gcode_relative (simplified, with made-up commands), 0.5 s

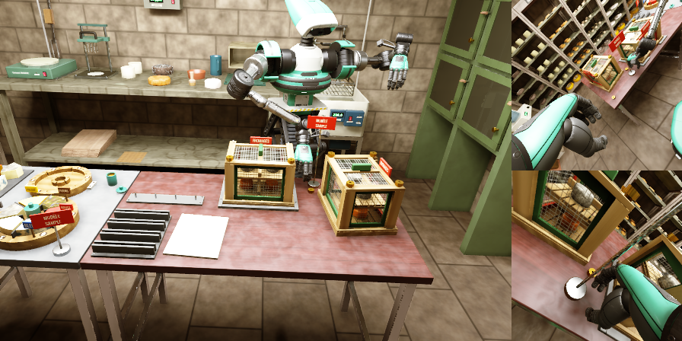R 473 -151 40, 5 -1 -100, 95 -30 6, 38, tips 15 20 124, 24 73 125, 7 73 125, -10 41 66, -21 39 60. L 323 307 383, -1 0 -100, -79 61 0, 32, tips 15 -24 124, 21 -70 125, 4 -70 125, -13 -71 122, -28 -73 109. Base. Camera 1677 -761 766, -84 27 -47, 28 96 3

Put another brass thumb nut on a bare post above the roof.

T1 G91 G1 X36.8 Y-6.7 Z-1.6 A2.4 B-1.0 C-0.5 S37.9
